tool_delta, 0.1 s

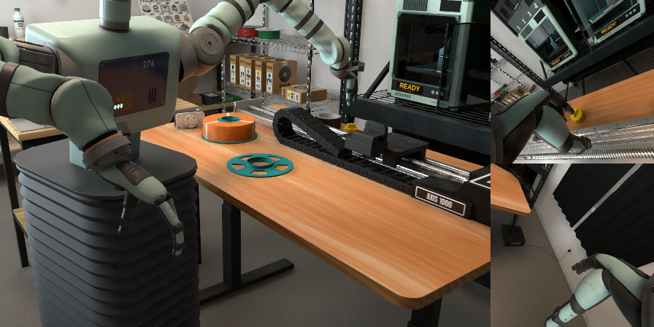R -131 340 633, 0 100 1, 87 1 -48, 81, tips 13 -11 103, 17 87 105, 3 90 105. L 340 378 1614, 12 99 -3, -45 2 -89, 31, tips 13 -9 105, 13 -69 105, 5 -37 62. Base. Camera 1273, 0 34 94, 100 0 0

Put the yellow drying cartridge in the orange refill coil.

R500500500500500500500t501500500i501502500m500500500 L492465518502499482501t500500500i500500500m500500500
